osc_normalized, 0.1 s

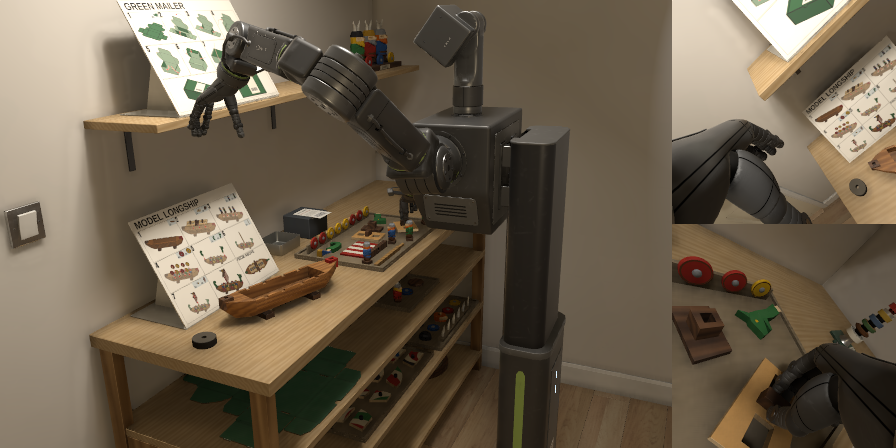R 464 -634 884, 0 0 -100, 53 -85 0, 7, tips 13 29 104, 20 49 105, 6 49 105, -8 34 53, -17 33 48. L 475 313 1354, 0 0 -100, -100 0 0, 81, tips 13 10 103, 18 -89 104, 3 -90 105, -11 -90 102, -24 -88 86. Base. Camera -377 1375 1574, 46 -83 -30, -88 -47 -4

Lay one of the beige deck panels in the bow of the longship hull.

[0.001, 0.050, 0.112, -0.001, -0.001, 0.040, 1.00, 0.000, 0.000, 0.000, 0.000, 0.000, 0.000, 0.000, 0.000, 0.000, 0.000, 0.000, 0.000, -0.003, 0.000, -0.012, 0.000, 0.000, 0.000, 0.000, 0.000, 0.000, -1.00, 0.000, 0.000, 0.000, 0.000, 0.000, 0.000, 0.000, 0.000, 0.000, 0.000, 0.000, 0.000, 0.000, 0.000, 0.000, 0.000, 0.000, 0.000]
